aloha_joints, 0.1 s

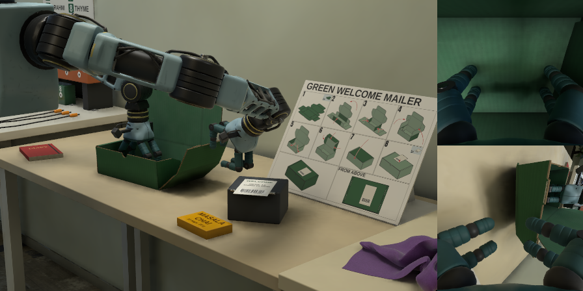R joints 64 56 -82 75 130 -69 -94, 498 -219 95, -7 74 -67, -6 67 74, 36, tips 19 -26 110, 19 26 111, -19 26 111, -19 -26 110. L joints 83 24 -112 88 83 -65 -17, 462 79 16, 1 0 -100, -9 100 0, 94, tips 19 56 132, 19 -55 131, -19 -55 132, -19 55 131. Torso joints 720. Base. Camera -624 -1462 524, 65 72 -23, 74 -67 -1
[1.452, 0.414, -1.955, 1.544, 1.456, -1.135, -0.302, 0.84, 0.019, 0.056, 0.132, 0.019, -0.055, 0.131, -0.019, -0.055, 0.132, -0.019, 0.055, 0.131, 1.115, 0.985, -1.423, 1.307, 2.273, -1.202, -1.637, 0.32, 0.019, -0.026, 0.110, 0.019, 0.026, 0.111, -0.019, 0.026, 0.111, -0.019, -0.026, 0.110, 0.720, 0.000, 0.000, 0.000]

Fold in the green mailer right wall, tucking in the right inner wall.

[1.440, 0.404, -1.961, 1.527, 1.454, -1.131, -0.305, 0.83, 0.019, 0.056, 0.131, 0.019, -0.052, 0.132, -0.019, -0.057, 0.131, -0.019, 0.054, 0.132, 1.095, 0.946, -1.475, 1.293, 2.287, -1.133, -1.667, 0.32, 0.019, -0.027, 0.111, 0.019, 0.026, 0.111, -0.019, 0.026, 0.111, -0.019, -0.026, 0.111, 0.719, 0.000, 0.000, 0.000]
